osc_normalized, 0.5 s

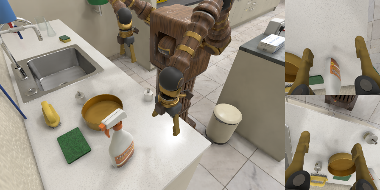R 357 -75 180, 0 0 -100, 0 100 0, 100. L 485 363 132, 0 0 -100, 0 100 0, 100. Camera 784 621 636, -44 -59 -68, -79 61 -2

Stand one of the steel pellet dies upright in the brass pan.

[-0.029, 0.337, -0.111, 0.071, -0.191, 0.370, -0.78, 0.000, 0.000, 0.000, 0.000, 0.000, 0.000, -1.00]
